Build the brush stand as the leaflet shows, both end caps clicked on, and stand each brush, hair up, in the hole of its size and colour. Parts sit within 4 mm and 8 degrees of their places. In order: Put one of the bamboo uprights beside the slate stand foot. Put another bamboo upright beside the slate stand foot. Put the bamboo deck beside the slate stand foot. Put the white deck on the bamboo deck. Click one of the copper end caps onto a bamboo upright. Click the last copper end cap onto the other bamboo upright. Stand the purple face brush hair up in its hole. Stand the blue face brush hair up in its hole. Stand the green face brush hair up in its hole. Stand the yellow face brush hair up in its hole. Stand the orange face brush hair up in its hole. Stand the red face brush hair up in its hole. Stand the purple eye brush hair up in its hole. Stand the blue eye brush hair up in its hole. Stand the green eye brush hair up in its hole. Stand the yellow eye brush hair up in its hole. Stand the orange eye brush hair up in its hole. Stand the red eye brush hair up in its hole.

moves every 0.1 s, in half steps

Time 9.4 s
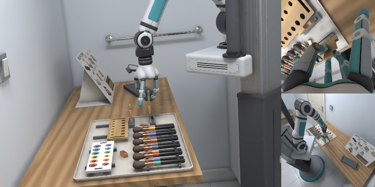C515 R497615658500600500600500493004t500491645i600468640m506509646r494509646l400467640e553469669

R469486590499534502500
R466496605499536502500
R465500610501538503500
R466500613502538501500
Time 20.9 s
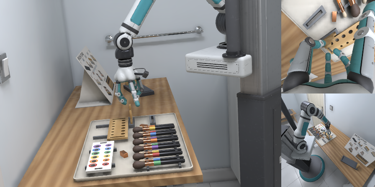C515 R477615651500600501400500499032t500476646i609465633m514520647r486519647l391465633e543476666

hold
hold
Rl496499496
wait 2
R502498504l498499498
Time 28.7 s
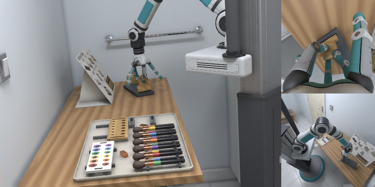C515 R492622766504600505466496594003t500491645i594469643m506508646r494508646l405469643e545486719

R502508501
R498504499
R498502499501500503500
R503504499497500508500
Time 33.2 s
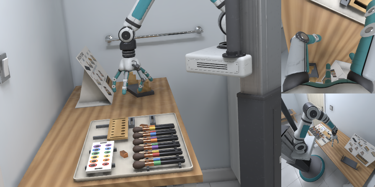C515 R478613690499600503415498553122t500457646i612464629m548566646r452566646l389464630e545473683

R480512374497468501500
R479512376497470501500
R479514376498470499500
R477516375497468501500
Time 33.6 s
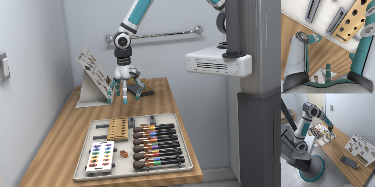C515 R474616663499600502405499532122t500457646i612464629m548566646r452566646l390464630e541477671

R479518376497468501500
R480520377497470498500
R480524384497472498500
R482526395497474501500
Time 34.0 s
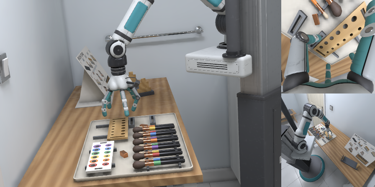C515 R469621636500600501400500510122t500457646i612464629m548566646r452566646l390464630e535484658

R487528420497478501500
R493528444497486501500
R496522471499492502500
R500516490
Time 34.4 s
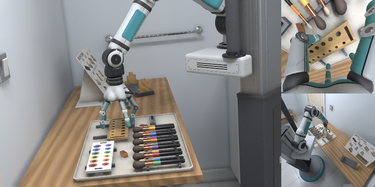C515 R467627623500600501400500498122t500457646i612464629m548566646r452566646l390464630e532490651

hold
R502500501
hold
hold
Rt500504500
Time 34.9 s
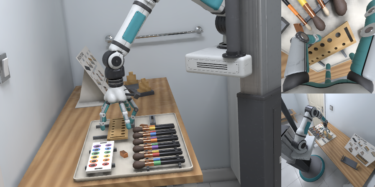C515 R467628623500600501400500498122t500457646i612464629m548566646r452566646l390464630e532491651

hold
hold
hold
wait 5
R502508501
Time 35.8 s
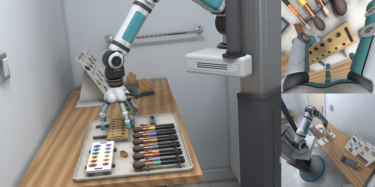C515 R467628623500600500400500498119t500461646i612464629m548566646r452566646l390464630e532491651

R502518501
R502528501
R502532501
R502530501
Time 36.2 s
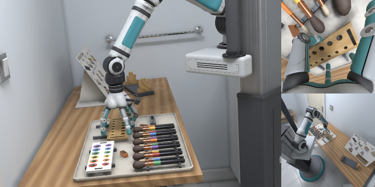C515 R467635623500600501400500498119t500461646i612464629m548566646r452566646l390464630e529495650

R502522501
R502510501
hold
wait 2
Rt500506500m492490501r507490501
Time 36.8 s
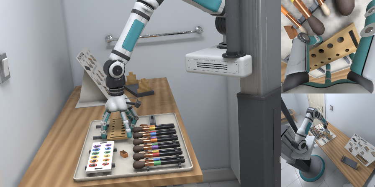C515 R467637623500600501400500498119t500461646i612464629m548566646r452566646l390464630e528496649

hold
Rt500505500m493491501r506491501
Rt500504500m494491500r506492500
Rt500507498m493489500r507490500
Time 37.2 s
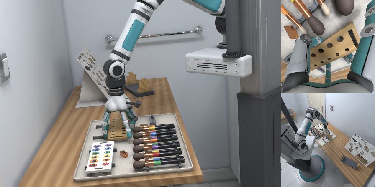C515 R467637623500600500400500498102t500465647i612464629m541557647r459558647l390464630e528496649

Rt500511497m492488500r507488500
Rt500514495m492486500r508487500
Rt500517494m491485500r508485500
Rt500520493m491483500r508483500
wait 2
R502490501
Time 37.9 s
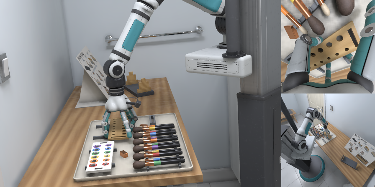C515 R467637623500600500400500498097t500464648i612464629m538554647r461555647l390464630e528496649

R502482501
R503470507498502499500
R503460514498506499500
R503452534500516500500
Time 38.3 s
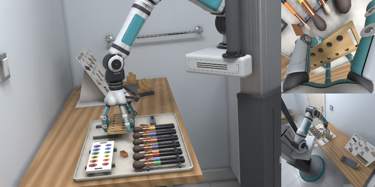C515 R467630625500600500400500501097t500464648i612464629m538554647r461555647l390464630e530493651

R506454555502526501500
R508462583501538498500
R507470602501546498500
R509476613501552498500
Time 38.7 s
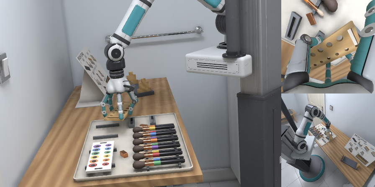C515 R468623644501600500405501530097t500464648i612464629m538554647r461555647l390464630e533485660

R510478616501554498500
R510478619503554499500
R510478619503554499500
R510480619503554499500
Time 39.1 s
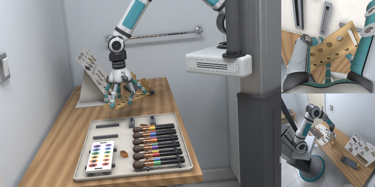C515 R469619669502600500425501566097t500464648i612464629m538554647r461555647l390464630e536480673

R509480618503554499500
R510482619503554499500
R510482619503554499500
R510484619503554499500
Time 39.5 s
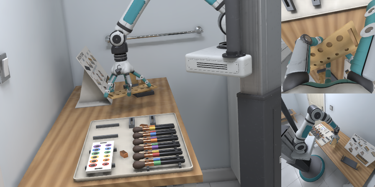C515 R471616695502600500457501590097t500464648i612464629m538554647r461555647l390464630e539478684

R510484619503554499500
R510486619503554499500
R510486619503554499500
R510486619504554498500
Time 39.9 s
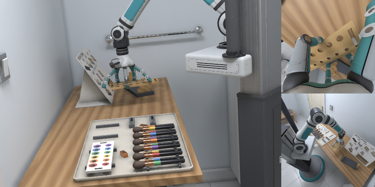C515 R472613721503600500497500600097t500464648i612464629m538554647r461555647l390464630e540479696

R510488619504554498500
R510490619504556501500
R510490619504556501500
R511492617503554499500
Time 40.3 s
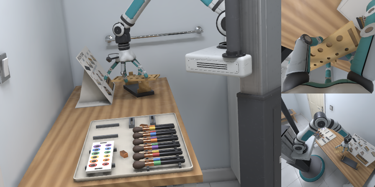C515 R474611747504600501538498593097t500464648i612464629m538554647r461555647l390464630e541483707

R510492619503554499500
R510494619504554501500
R510494619506554499500
R512496620506554499500
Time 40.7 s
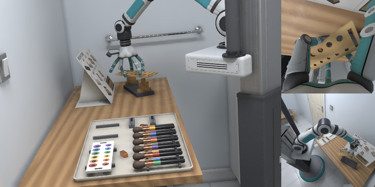C515 R475610773505600501571496570097t500464648i612464629m538554647r461555647l390464630e540490719

R510496619504554501500
R510502609504550501500
R509508596503544499500
R509514572503532499500
